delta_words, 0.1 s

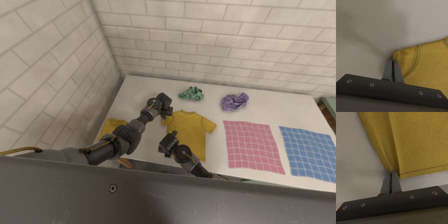R 5 783 207, 0 100 6, 99 1 -16, 4. L -24 782 457, 1 100 5, 99 0 -17, 4. Base. Head 6 57. Camera 1598, 0 84 54, 100 0 0

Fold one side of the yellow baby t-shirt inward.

R right 2 up 1 tipaway 3 close 4 L right 3 up 13 near 2 tipaway 3 cw 1 tipright 1 open 2 B500500500 E500500
